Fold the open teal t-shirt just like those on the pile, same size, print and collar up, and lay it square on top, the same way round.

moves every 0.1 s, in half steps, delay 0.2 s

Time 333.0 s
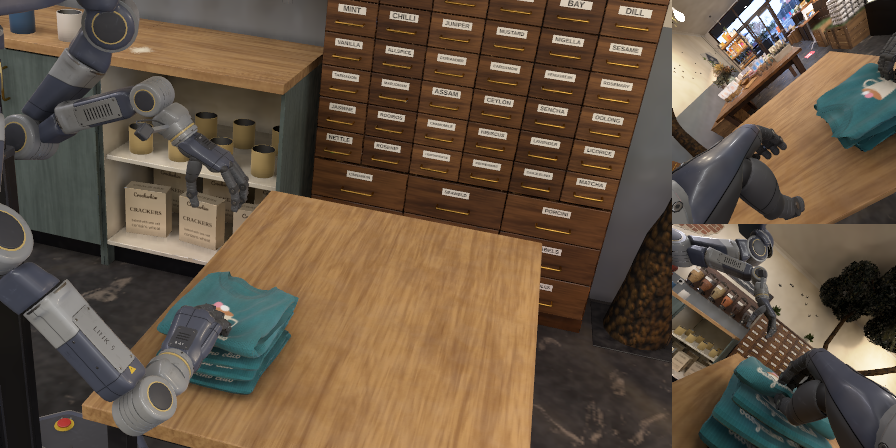C527 R460696519520560577515420558003t516540622i522558625m504559625r487555621l473556609e397635471 L455672596513599496404513525070t515496624i521411625m504411625r487410622l472409609e356657624

R498496497t501507498
R497496495
R496498493m500498499r500499500
R496500493i499493498l500499500
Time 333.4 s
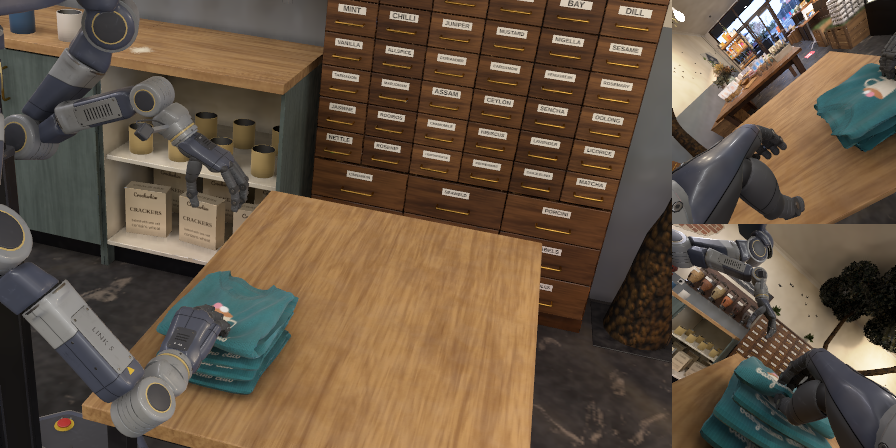C527 R460696518520560577515420558003t516540623i522558625m504559625r487555622l473556609e396634471 L455672596513599496404513525070t515496624i521411625m504411625r487410622l472409609e356657624

R496500493r500498500
R497500495
R498500494
hold
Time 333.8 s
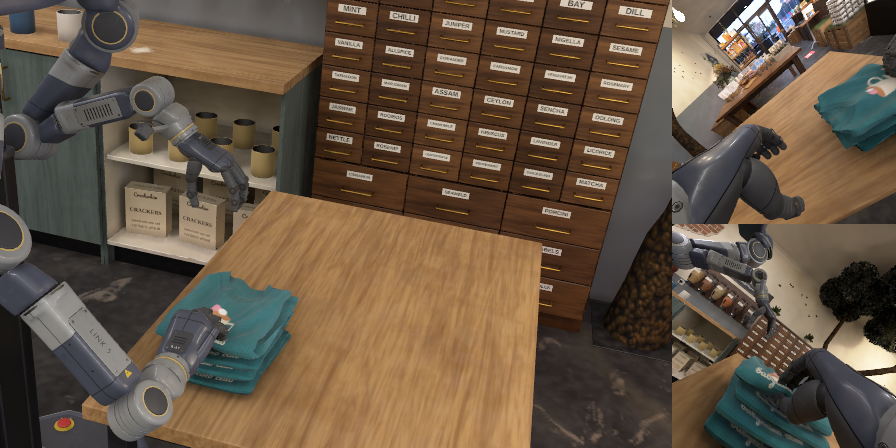C527 R459696516520560577515420558003t516540623i521558625m504558624r487554622l472555609e396634471 L455672596513599496404513525070t515496624i521411625m504411625r487410622l472409609e356657624

R497498499
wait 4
R498500501t500506498i500494499r500500499l500501500
Rt500501499i500497499m501500500r500503500l500503500
Rt500492501i500504500m500505501r500508500l500506500
Rt499490502i500506500m500506501r500508500l500506500
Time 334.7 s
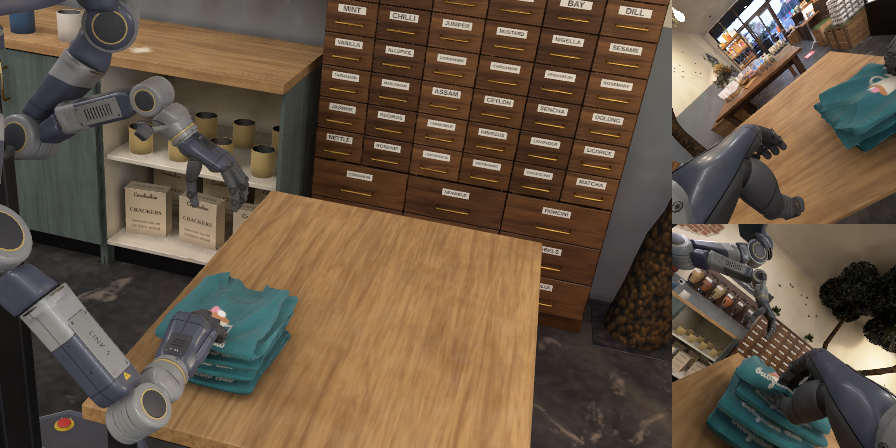C527 R459696515520560577515420558003t516540623i521558625m504558624r487554622l472556609e396635471 L455672596513599496404513525070t515496624i521411625m504411625r487410622l472409609e356657624

Rt499489502i500506500r500507500l500507500
Rt499488502l500506500
Rt499488502i500501500
Rt499488502
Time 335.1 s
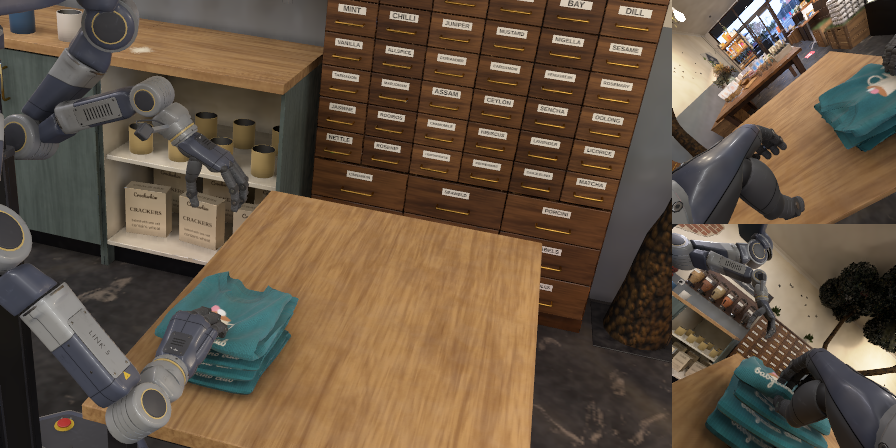C527 R459696515520560577515420558012t515536623i521564625m504564625r487563622l472564609e396635471 L455672596513599496404513525070t515496624i521411625m504411625r487410622l472409609e356657624

Rt500485502i500502500m500503500r500503500l500503500
R498502501t500484502
R498500497t500482501i500504500m500503500r500504500l500504500
R496500493t499482501m500502500
R495502489t499482501m500502500r500503500l500502500
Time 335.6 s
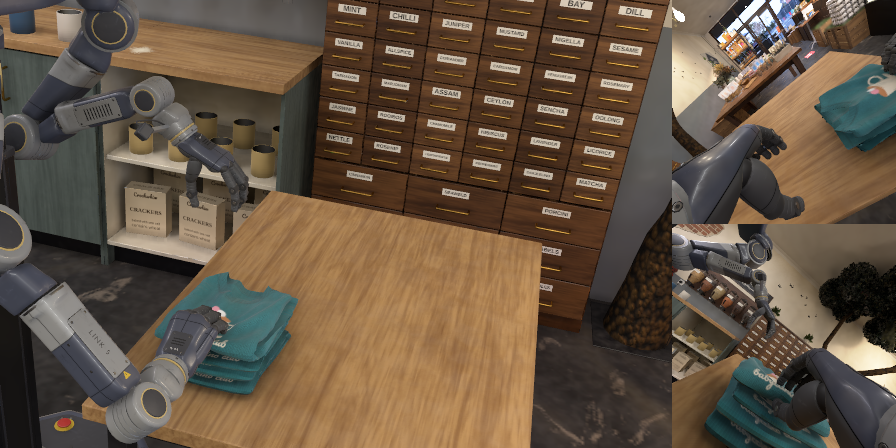C527 R459696515520560578515420558019t515531623i521566625m504566625r487566622l472568609e396634471 L455672596513599496404513525070t515496624i521411625m504411625r487410622l472409609e356657624

R494504484t499483501i500501500l500501500
R493502483t499482501i500502500m500502500r500502500l500502500
R491500479t499482502
R491492479498500501500t500491501i500503500m500503500r500503500l500503500
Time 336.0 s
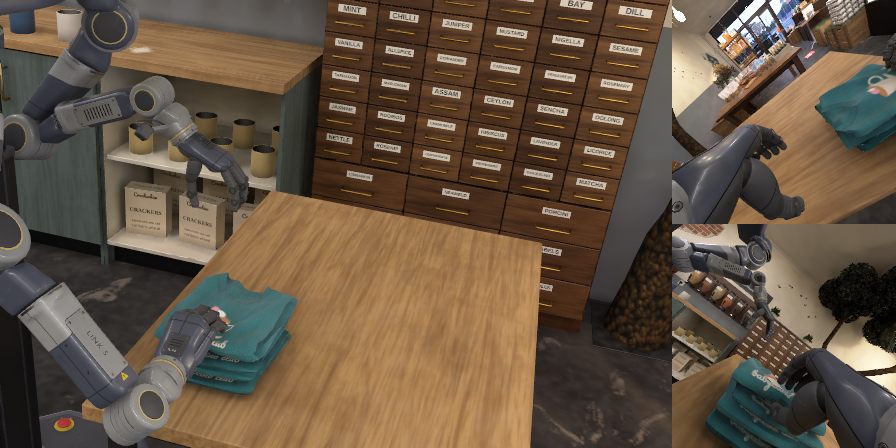C527 R459695513520560578515420558027t515526623i521569625m504569625r487570622l472571609e396634470 L455672596513599496404513525070t515496624i521411625m504411625r487410622l472409609e356657624

R493484478494500502500t500507500
R493476478489500502500i500504500m500504500r500503500l500504500
R491470479485500503500t500508500
R492466481482500505500t500502500i500504500m500504500r500503500l500504500
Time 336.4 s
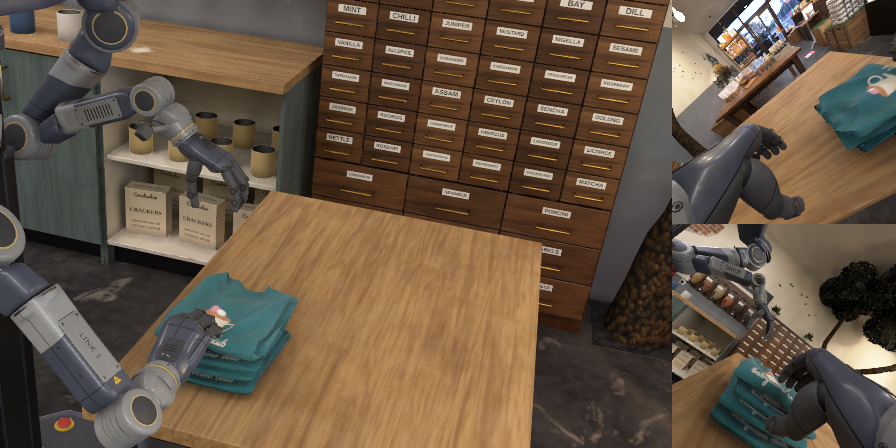C527 R457694507520562576516421560045t515511625i521572625m504572625r487573622l472574609e394632468 L455672596513599496404513525070t515496624i521411625m504411625r487410622l472409609e356657624

R493462483480500506500e483434468
R494458487480500506500t500497500i500503500m500504500r500504500l500504500e483434471
R496456491480500506500e475444476
R496460493479500504500t500496500i500504500m500503500r500504500l500503500e475452481
